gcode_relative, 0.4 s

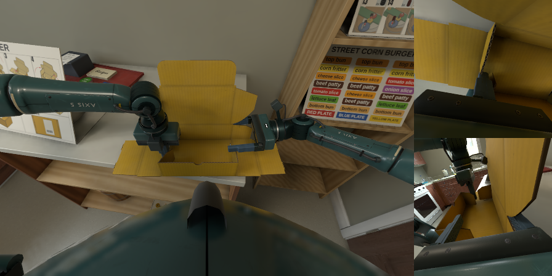R 451 -73 73, -1 99 -16, 100 1 -1, 94. L 406 128 35, 0 -2 -100, -2 -100 2, 0. Base. Head 0 50. Camera 106 0 471, 64 0 -77, 0 -100 0

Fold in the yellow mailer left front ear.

T1 G91 G1 X0.0 Y0.0 Z0.0 A0.0 B0.0 C0.0 S93.8
T2 G91 G1 X-11.9 Y72.8 Z20.4 A-10.3 B-0.7 C5.7 S0.0
